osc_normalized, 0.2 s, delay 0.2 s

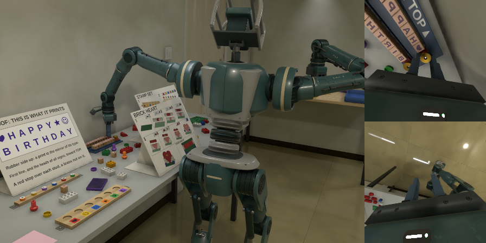R 339 -300 345, 1 1 -100, -88 -48 -1, 31. L 94 719 41, 0 1 -100, 73 68 1, 26. Base. Camera -1398 -423 633, 87 41 -27, 43 -90 2

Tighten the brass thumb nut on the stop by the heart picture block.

[0.000, 0.000, 0.000, 0.000, 0.000, 0.000, 0.44, 0.009, 0.009, 0.002, 0.000, -0.001, 0.613, 0.26, 0.000, 0.000, 0.000]
